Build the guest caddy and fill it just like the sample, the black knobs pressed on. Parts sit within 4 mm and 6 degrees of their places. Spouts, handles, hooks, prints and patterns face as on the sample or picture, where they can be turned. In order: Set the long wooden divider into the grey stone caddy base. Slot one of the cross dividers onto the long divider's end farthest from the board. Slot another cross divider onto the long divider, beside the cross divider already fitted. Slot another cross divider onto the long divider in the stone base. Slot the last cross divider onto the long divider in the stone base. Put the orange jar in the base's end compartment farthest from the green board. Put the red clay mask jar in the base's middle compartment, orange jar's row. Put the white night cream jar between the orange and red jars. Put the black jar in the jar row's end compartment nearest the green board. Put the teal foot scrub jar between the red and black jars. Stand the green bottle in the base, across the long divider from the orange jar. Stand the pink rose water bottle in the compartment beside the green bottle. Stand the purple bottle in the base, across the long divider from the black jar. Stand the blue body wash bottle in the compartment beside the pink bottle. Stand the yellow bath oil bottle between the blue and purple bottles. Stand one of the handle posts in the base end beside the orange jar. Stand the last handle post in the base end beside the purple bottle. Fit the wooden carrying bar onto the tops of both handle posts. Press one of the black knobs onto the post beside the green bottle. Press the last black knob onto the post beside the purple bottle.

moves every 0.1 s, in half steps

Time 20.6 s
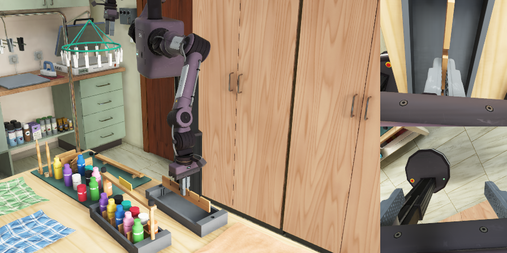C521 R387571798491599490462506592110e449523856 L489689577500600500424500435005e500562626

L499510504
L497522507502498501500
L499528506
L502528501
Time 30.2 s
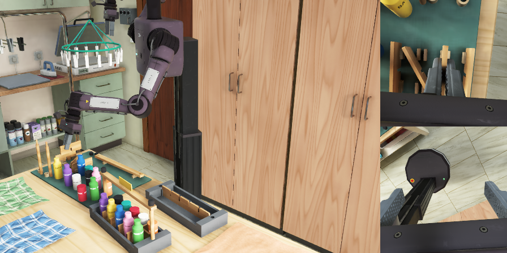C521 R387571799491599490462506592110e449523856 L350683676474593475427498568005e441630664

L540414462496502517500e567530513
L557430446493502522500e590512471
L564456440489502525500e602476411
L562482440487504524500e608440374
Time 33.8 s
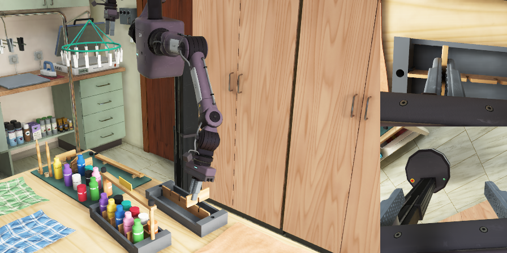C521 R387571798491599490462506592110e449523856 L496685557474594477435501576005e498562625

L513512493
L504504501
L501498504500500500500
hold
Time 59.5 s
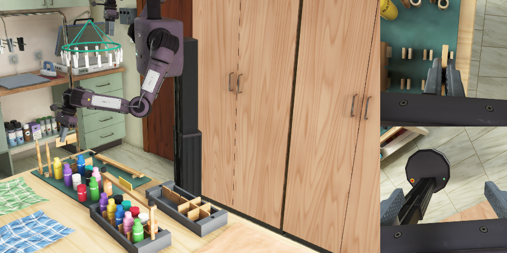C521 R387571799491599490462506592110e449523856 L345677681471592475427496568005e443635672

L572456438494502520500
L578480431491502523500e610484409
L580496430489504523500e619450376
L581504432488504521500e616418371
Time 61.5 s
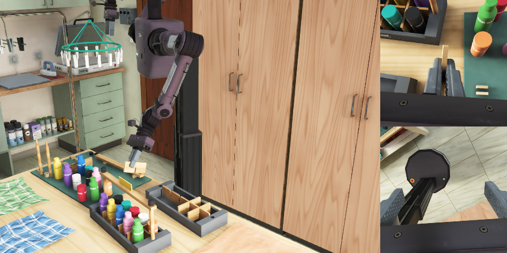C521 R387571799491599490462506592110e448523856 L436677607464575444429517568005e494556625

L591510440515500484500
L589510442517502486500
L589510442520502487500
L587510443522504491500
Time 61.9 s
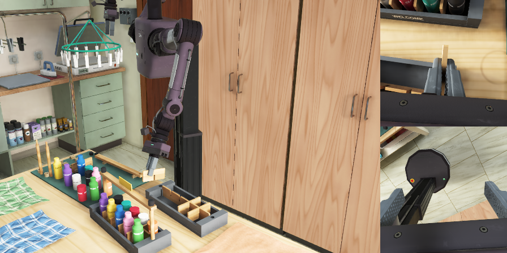C521 R387571799491599490462506592110e448523856 L456680593473585455431516571005e493546627

L585510443525504492500
L582510446525504494500
L572512455522504499500
L557514464518504500500
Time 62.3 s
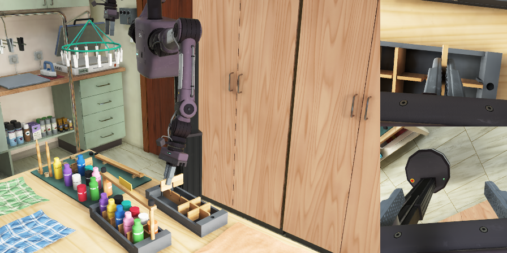C521 R387571798491599490462506592110e449523856 L473682581475593472434505575005e493547626

L538516479512504499500
L519516492
L508510498
L502502501500500500500
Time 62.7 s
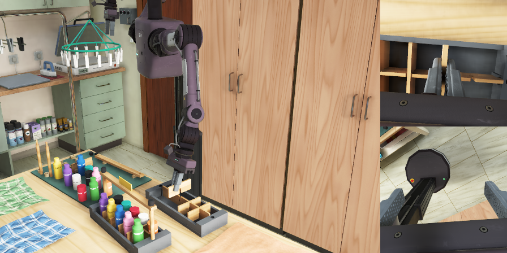C521 R387571798491599490462506592110e449523856 L479686577475594478435501576005e493551625

hold
hold
hold
hold
L499498504
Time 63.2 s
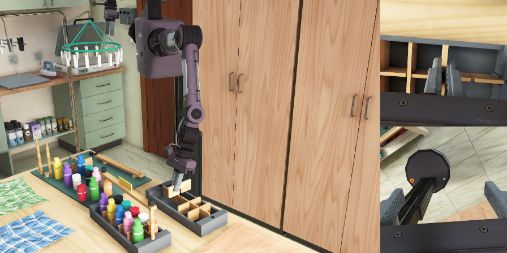C521 R387571798491599490462506592110e449523856 L479686577475594478435500576005e493552625

hold
hold
hold
L500508502500500502500
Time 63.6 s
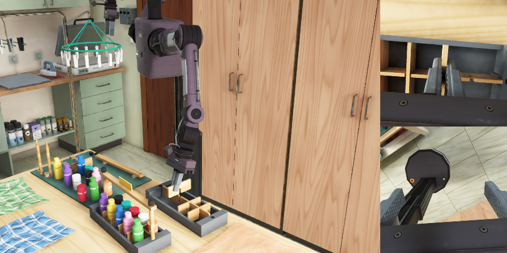C521 R387571799491599490462506592110e449523856 L479686578474594478435500576005e493551625

L500518502
L502524501
L502526501
L501526504
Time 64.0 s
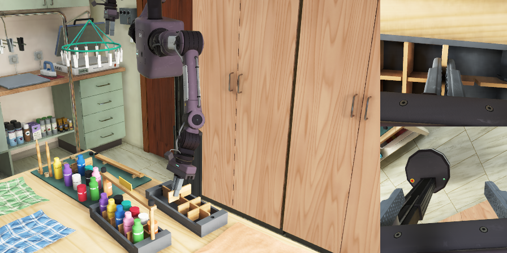C521 R387571798491599490462506592110e449523856 L479693578474594478435499576005e494558624

L501524504
L500524502
L501524504
L500520502
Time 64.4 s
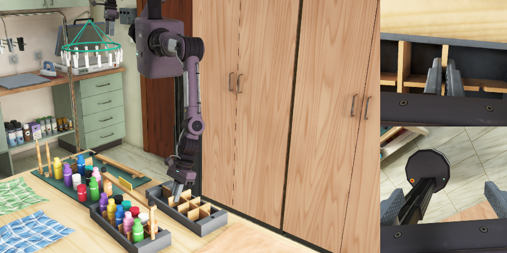C521 R387571798491599490462506592110e449523856 L479698578474594478435500576005e495562624

L500516502
L500510502
hold
hold
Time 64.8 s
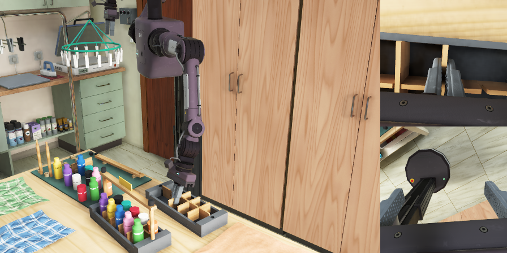C521 R387571799491599490462506592110e449523856 L479700578474594478435500576005e495565624

L500500502500500500515
hold
hold
hold
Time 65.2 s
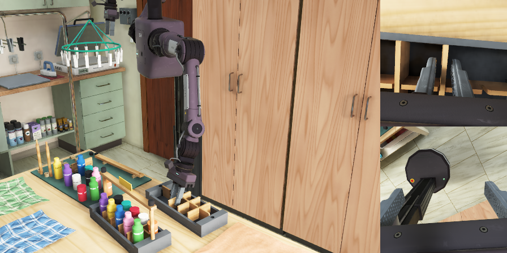C521 R387571798491599490462506592110e449523856 L479700578474594478435500576020e495565624

hold
hold
hold
hold
hold
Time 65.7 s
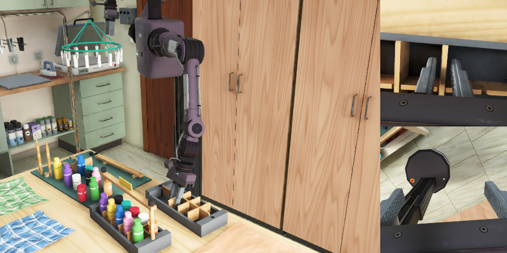C521 R387571799491599490462506592110e449523856 L479700578474594478435500576020e495565624

L502484501
L501470504
L496454507
L487446513
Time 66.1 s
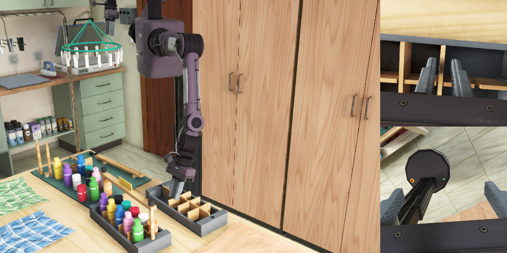C521 R387571798491599490462506592110e449523856 L477691579474594478435500576020e494556625

L464448529497498503500
L437460547495498505500
L421470557495498505500
L414478561496498507500
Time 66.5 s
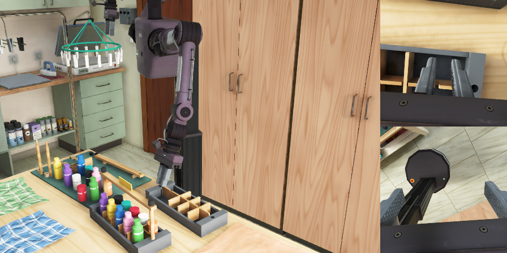C521 R387571799491599490462506592110e449523856 L464685588471592474434500575020e493549626

L412484563496498507500
L414486565495498505500
L414486565493496506500
L412486565494496508500
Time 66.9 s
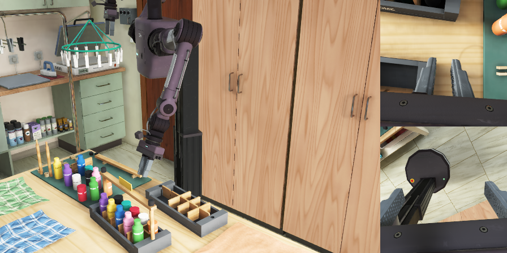C521 R387571798491599490462506592110e449523856 L444682602468590470432500573020e493548626

L412486565496498507500
L414486565495498505500
L414486563493498506500
L414486563494498508500
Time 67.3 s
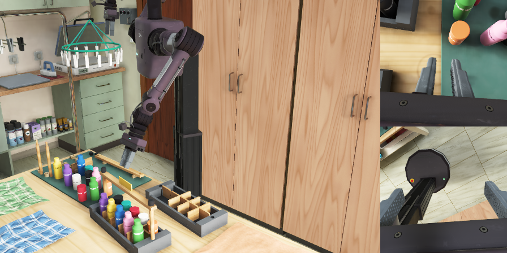C521 R387571799491599490462506592110e449523856 L425679616464587465431500572020e494555625

L412484563496498507500
L412486565495498505500
L414486565493496506500
L414486563494496508500
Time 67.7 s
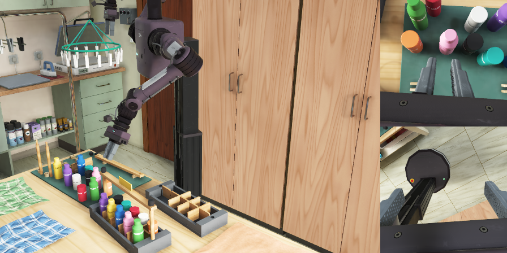C521 R387571799491599490462506592110e449523856 L405676630461583461429500571020e493574623

L414486563494498508500
L414486565493498506500e450610516
L414486565495498505500
L412486565495498505500
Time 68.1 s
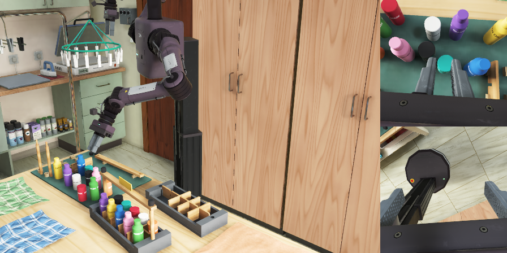C521 R387571799491599490462506592110e449523856 L386674644458580456428500570020e483598627

L414492563493496506500
L416504563493496506500
L423528559495498505500
L436550552497500505500
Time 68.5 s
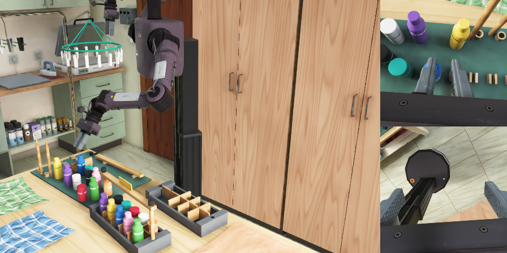C521 R387571799491599490462506592110e449523856 L368677657456576452427501568020e465613634

L458564532497500505500
L481566515
L497554503
L502536501500500502500
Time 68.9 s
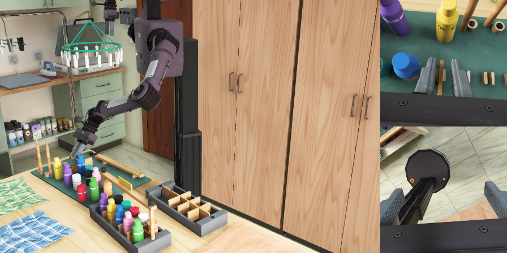C521 R387571799491599490462506592110e449523856 L363690660455575451426500568020e452612636

L504516499
hold
L502500500
hold
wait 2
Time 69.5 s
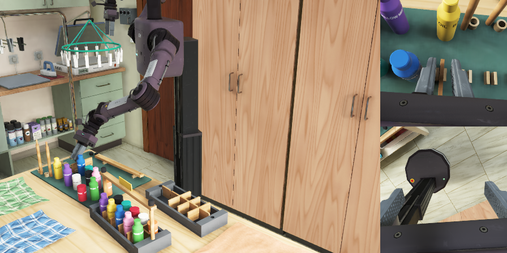C521 R387571799491599490462506592110e449523856 L363692660455574451426500568020e451611636

hold
L504500501
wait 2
L502498500
hold
L502504500
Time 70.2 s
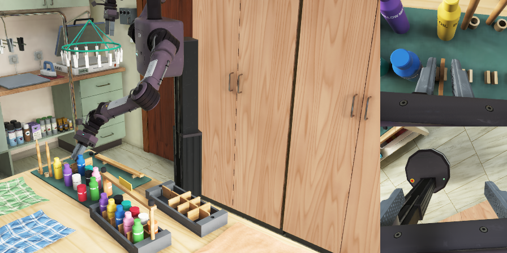C521 R387571799491599490462506592110e449523856 L363692660455574451426500568020e451611636

L501514498
L501524498
L502532500
L502532501
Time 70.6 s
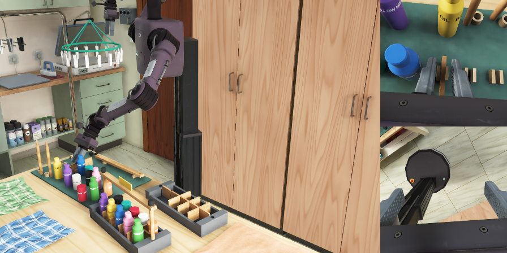C521 R387571799491599490462506592110e449523856 L363697660455574451426500568020e449612637

L502524501
L502514500
hold
L502500501
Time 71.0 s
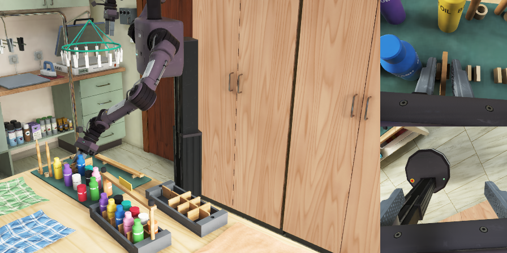C521 R387571799491599490462506592110e449523856 L363701660455574451426500568020e447612638

L502498501500500500480
hold
hold
hold
hold
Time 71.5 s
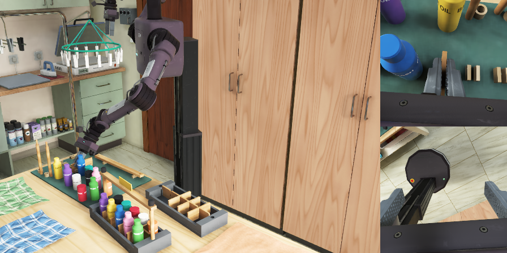C521 R387571799491599490462506592110e449523856 L363701660455574451426500568005e447612638

hold
hold
hold
L502486500
L502470500
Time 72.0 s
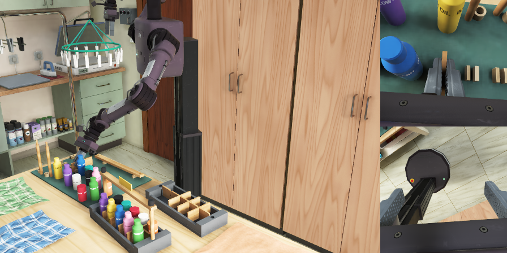C521 R387571799491599490462506592110e449523856 L363698660455574451427500568005e448612637

L504450499
L506432499
L513414493
L522404487
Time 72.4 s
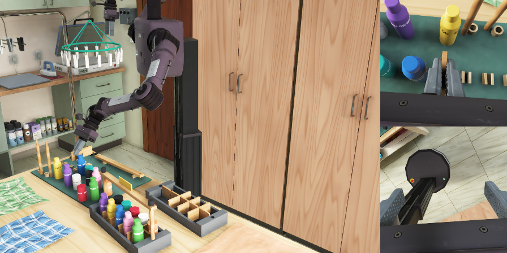C521 R387571799491599490462506592110e449523856 L365683659455575451427500568005e454611634

L539408473
L556422460
L574450448500502500500
L585478439500504500500
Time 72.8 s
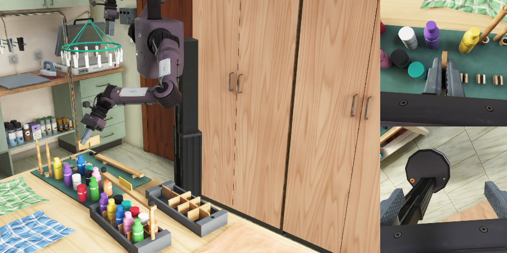C521 R387571799491599490462506592110e449523856 L378668649454574452427500569005e473608631

L588500438
L589512440500502498500
L588514438500504500500
L589514440
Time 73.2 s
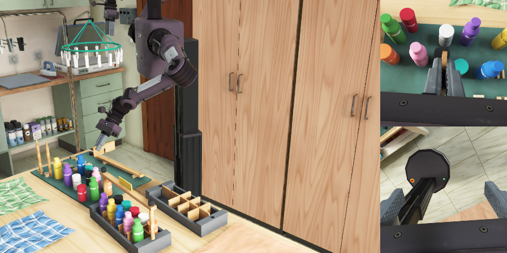C521 R387571799491599490462506592110e449523856 L397671635453575453429500571005e487584623

L591512440500502500500
L588510438498502500500
L588510438498504500500
L588512438
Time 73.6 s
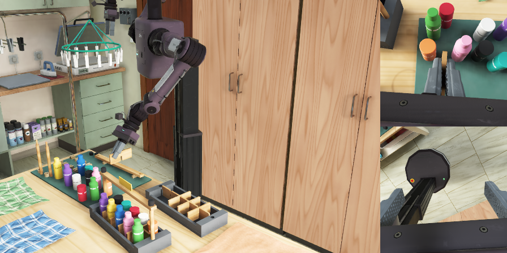C521 R387571799491599490462506592110e449523856 L417673622452574454431501572005e496566624

L589514440500502500500
L589514440500502500500
L589512440500504500500
L589512440
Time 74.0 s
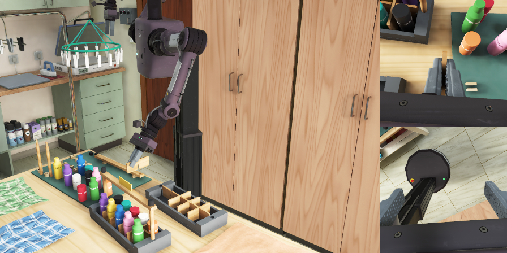C521 R387571799491599490462506592110e449523856 L436677608451575455433500574005e497555626

L589512440500502500500
L589512440500502500500
L589512440498502500500
L585514443498502500500
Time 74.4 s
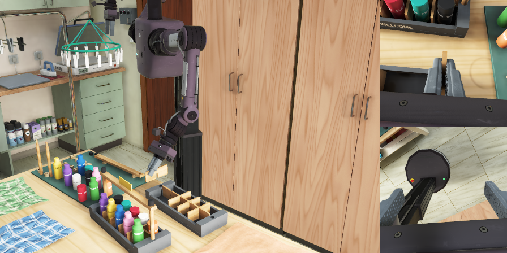C521 R387571798491599490462506592110e449523856 L456680594450574456434500575005e497553626

L573516452500502500500
L561518461500502500500
L540520476
L522518489
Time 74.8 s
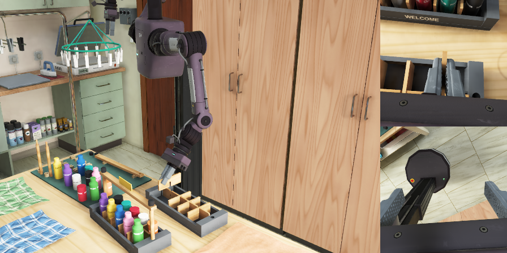C521 R387571798491599490462506592110e449523856 L467684587449574457435500576005e497558625

L507510496
L502502501
hold
hold
hold
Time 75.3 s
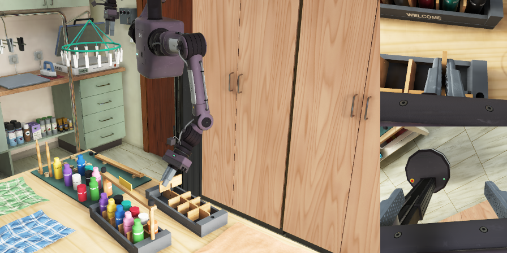C521 R387571799491599490462506592110e449523856 L468685586449574456435500576005e497559625

hold
L500510502500502500500
L500520502
L500524502
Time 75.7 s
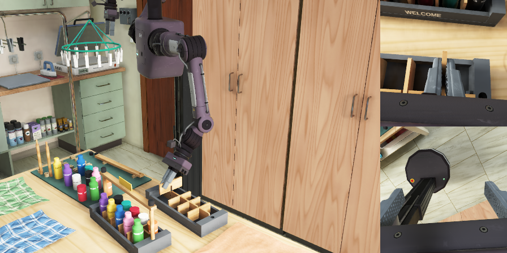C521 R387571798491599490462506592110e449523856 L468688586449574457436500577005e497562625

L500524502
L501524504
L501524504
L501526504
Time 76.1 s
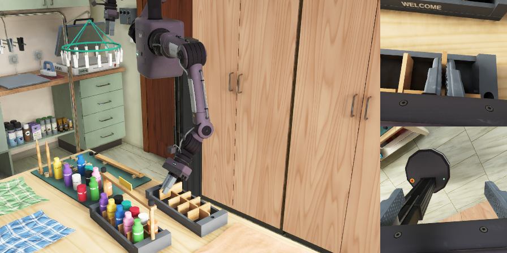C521 R387571798491599490462506592110e449523856 L468694586449574457436500577005e497568625

L502524501
L502522501
L500516502
L500508502
